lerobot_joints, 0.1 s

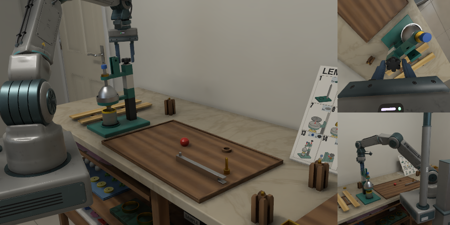R joints -70 40 -33 68 21 77 148, 439 472 268, 0 0 -100, -94 33 0, 43. Torso joints 574. Camera 77 -929 486, 34 89 -30, 93 -37 -6
{"j1.pos": -69.6, "j2.pos": 40.1, "j3.pos": -33.1, "j4.pos": 68.4, "j5.pos": 21.1, "j6.pos": 77.2, "j7.pos": 147.7, "grip.pos": 39, "t1.pos": 573.9}

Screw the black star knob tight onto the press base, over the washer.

{"j1.pos": -69.2, "j2.pos": 39.9, "j3.pos": -32.4, "j4.pos": 68.6, "j5.pos": 20.6, "j6.pos": 77.1, "j7.pos": 144.9, "grip.pos": 46, "t1.pos": 573.9}
